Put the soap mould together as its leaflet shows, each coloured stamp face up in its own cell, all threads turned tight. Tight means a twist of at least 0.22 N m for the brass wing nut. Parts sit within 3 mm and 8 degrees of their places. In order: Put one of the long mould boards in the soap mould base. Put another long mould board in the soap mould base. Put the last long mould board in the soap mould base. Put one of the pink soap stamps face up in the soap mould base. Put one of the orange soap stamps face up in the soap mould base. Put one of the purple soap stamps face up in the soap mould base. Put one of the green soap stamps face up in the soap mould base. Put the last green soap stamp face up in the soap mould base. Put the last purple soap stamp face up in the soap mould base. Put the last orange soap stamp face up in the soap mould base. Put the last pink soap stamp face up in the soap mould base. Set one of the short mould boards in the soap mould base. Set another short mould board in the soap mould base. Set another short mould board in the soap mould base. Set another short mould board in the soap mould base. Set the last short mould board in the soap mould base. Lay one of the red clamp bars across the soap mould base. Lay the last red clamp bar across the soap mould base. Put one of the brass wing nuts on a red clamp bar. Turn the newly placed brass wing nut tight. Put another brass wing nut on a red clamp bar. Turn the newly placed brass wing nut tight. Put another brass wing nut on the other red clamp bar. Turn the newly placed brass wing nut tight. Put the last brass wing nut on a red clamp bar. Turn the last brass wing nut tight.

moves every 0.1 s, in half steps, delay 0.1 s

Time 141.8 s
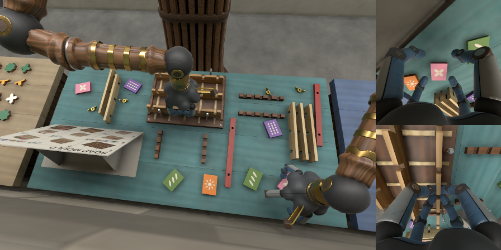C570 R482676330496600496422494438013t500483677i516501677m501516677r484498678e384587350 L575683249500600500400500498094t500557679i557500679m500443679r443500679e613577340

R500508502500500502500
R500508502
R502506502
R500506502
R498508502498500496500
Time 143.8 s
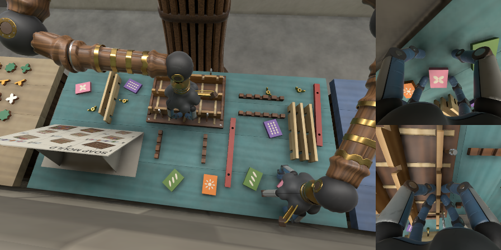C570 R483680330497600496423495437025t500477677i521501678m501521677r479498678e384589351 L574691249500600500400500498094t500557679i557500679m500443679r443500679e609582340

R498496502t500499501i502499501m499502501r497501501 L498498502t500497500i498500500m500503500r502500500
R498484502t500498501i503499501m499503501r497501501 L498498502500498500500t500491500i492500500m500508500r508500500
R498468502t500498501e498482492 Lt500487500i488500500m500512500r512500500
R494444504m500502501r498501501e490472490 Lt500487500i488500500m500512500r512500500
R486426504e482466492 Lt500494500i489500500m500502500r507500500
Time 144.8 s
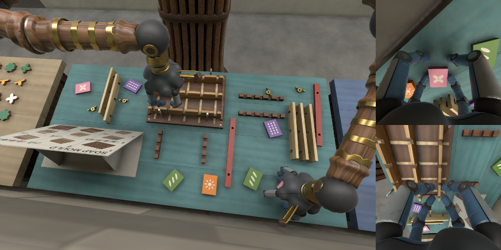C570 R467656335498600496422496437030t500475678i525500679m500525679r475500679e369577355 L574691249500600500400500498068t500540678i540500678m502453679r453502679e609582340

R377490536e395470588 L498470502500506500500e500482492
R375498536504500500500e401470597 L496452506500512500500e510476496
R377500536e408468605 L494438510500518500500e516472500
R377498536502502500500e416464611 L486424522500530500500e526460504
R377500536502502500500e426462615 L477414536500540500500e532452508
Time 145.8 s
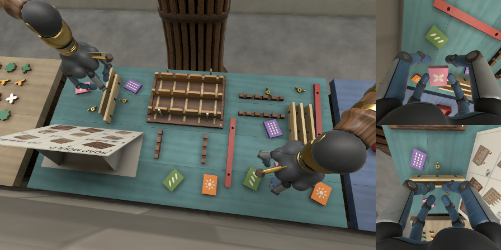C570 R398654354500600498422499437030t500475678i525500679m500525679r475500679e323557416 L561662269501600498420502559063t500538677i538500677m503455679r455504679e625564346

R388500532502502500500e485460594 L443496587504566500500e506490504
R404498527 L445500585504566500500e502494500
R422498523 L447500583502564502500e500492498
R448498517 L447500585502564500500e496492494
R470498510 L447498583502564500500e490490488
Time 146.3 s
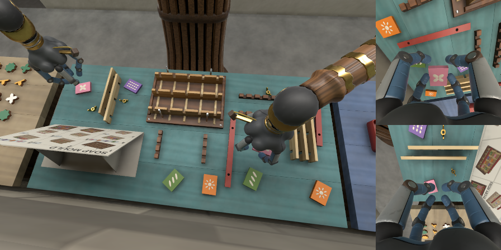C570 R371654361501600499422500438030t500475678i525500679m500525679r475500679e319546443 L545661292500600498470502595063t500538677i538500677m503455679r455504679e629560348

R486500504 L445502585502564500500e488486484
L445500585502564500500
R502498502 L443498589502564500500
L441498593500564500500
L437500599500564500500e457490463
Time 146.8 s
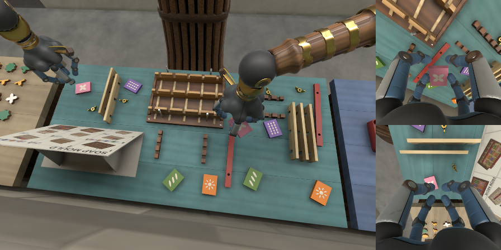C570 R368654362500600499422500438030t500475678i525500679m500525679r475500679e319545446 L529661316500600498532501595063t500538677i538500677m503455679r455504679e625557344

L436500603502562500500
L437498597502552500500
L443498589502542500500
L457500571500530500500
L471506550500520500500
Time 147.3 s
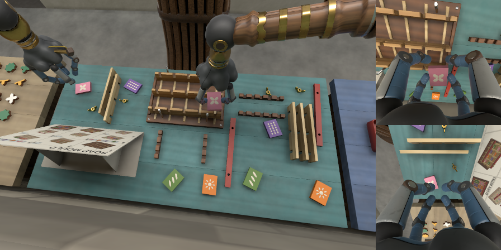C570 R368654362500600499422500438030t500475678i525500679m500525679r475500679e319545446 L512661342500600498574501567063t500538677i538500677m504455679r455504679e612557334

L486524528e474514486
L496540510e488522496
L502540502
L502528500
L502514502
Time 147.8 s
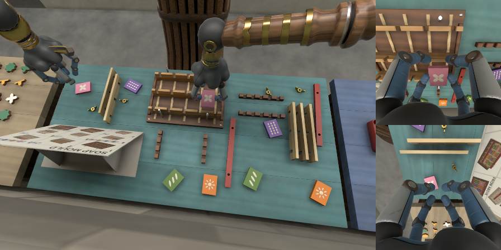C570 R368654362500600499422500438030t500475678i525500679m500525679r475500679e319545446 L509669347500600499578501562063t500538677i538500677m504455679r455504679e605563331

hold
hold
hold
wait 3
R506498500 L506500500
hold
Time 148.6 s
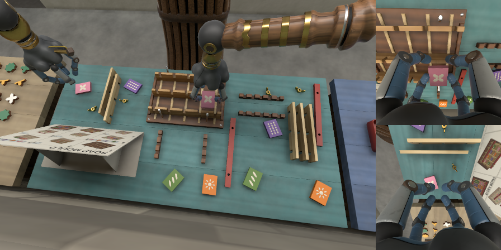C570 R368654362500600499422500438030t500475678i525500679m500525679r475500679e319545446 L509670347500600499578501562063t500538677i538500677m504455679r455504679e605564331

hold
hold
hold
L504506502498502500500
L504514502496504500500
L504516502
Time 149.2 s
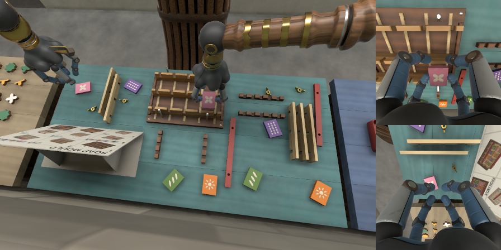C570 R369654362500600499422500438030t500475678i525500679m500525679r475500679e319545445 L510672346500600498579501561063t500538677i538500677m504455679r455504679e606565332

L504516500
L502522500
L502526502
L502530502
L502532502
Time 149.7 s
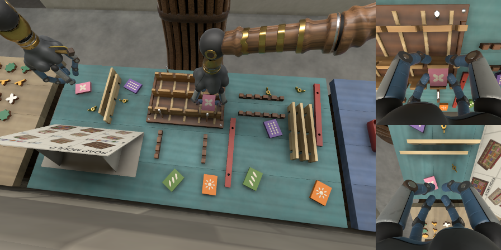C570 R369654362500600499422500438030t500475678i525500679m500525679r475500679e319545445 L510678346500600497579502561063t500538677i538500677m504455679r455504679e605569332

L502530504e490512498
L502526502e490510498
L502518502e492510500
L502510502e498508502
Le498506502
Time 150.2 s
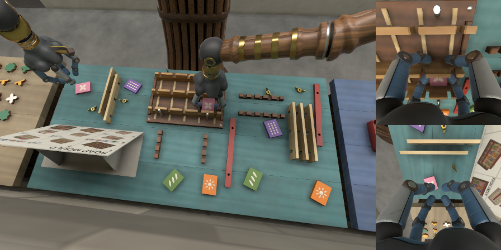C570 R369654361500600499422500438030t500475678i525500679m500525679r475500679e319545445 L510685346500600497579502561063t500538677i538500677m504455679r455504679e603573333

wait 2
Lt500502501i502500501m496504499r504496499
Lt500509502i509500502m496497500r498496500
Lt500517502i516500502m496490500r490496500
Lt500519501i518500501m497488500r488497500
Lt500517501i517500501m498490500r489498500
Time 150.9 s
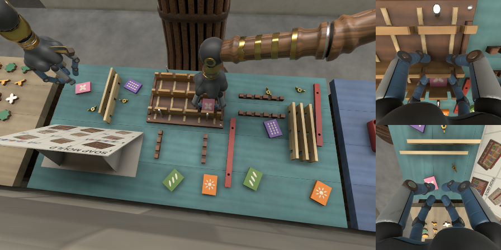C570 R369654362500600499422500438030t500475678i525500679m500525679r475500679e319545445 L510685346500600497579502561072t500543678i543500678m502451679r452502679e604573333

Lt500512500i514500501m500495500r495499500
Lt500503500i513500501
L502500502t500498500i512500502
L502488502i510500502
L502472502
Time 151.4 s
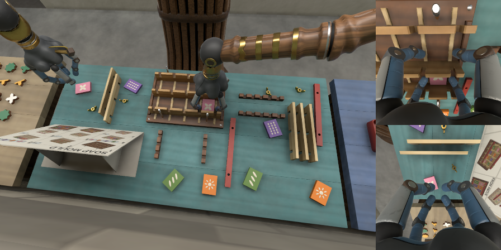C570 R369654362500600499422500438030t500475678i525500679m500525679r475500679e319545445 L510685346500600497579502561097t500559679i559500678m500442679r442500679e604573333

L500450500498504498500i498500500
L500434494498510498500i494500500
L502426470498518500500i493500499
L499430446498526500500e500418482
L499444420498534498500e492414480
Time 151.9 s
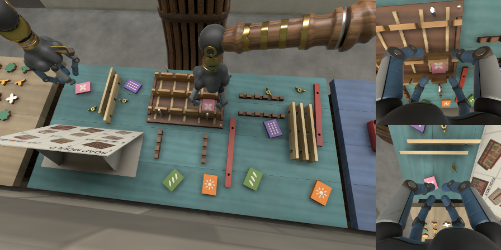C570 R369654362500600499422500438030t500475678i525500679m500525679r475500679e319545445 L510671343500600496584502555095t500557679i560500679m500442679r442500679e605562331

L496458398496540498500i499500500e488426484
L496474384496546498500e484440486
L496488382496550498500e478456486
L496494380494554498500e472464484
L498498382494556496500e468476484
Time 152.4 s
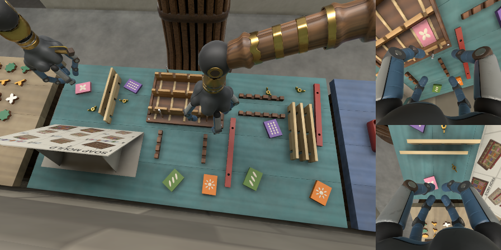C570 R369654361500600499422500438030t500475678i525500679m500525679r475500679e319545445 L508661314500600493599501517095t500557679i558500679m500442679r442499679e601543326

L498498382492556496500e466486485
L496496382492556496500e470492486
L498500382492556496500e464504485
L496506384492554496500e460514485
L498512384492550494500e456522483
